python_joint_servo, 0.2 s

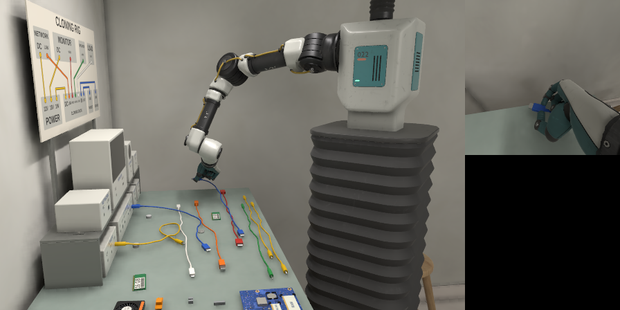R joints -61 84 82 -129 65 15, 21 -671 50, 9 -51 -86, -98 -22 2, 4, tips 18 33 107, 19 59 109, 6 45 63, -10 43 56, -22 42 51. Torso joints 446. Base. Camera 1128 296 470, -79 -57 -21, -58 81 0
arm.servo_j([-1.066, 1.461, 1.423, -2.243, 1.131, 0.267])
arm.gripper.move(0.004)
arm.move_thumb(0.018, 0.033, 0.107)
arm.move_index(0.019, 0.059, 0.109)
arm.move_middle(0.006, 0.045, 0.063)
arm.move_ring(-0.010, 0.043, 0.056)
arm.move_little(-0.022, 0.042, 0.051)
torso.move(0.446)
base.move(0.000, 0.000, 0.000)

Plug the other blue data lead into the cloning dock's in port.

arm.servo_j([-1.060, 1.458, 1.422, -2.245, 1.136, 0.262])
arm.gripper.move(0.000)
arm.move_thumb(0.018, 0.039, 0.103)
arm.move_index(0.020, 0.051, 0.105)
arm.move_middle(0.006, 0.044, 0.063)
arm.move_little(-0.021, 0.041, 0.051)
base.move(0.001, 0.000, 0.042)
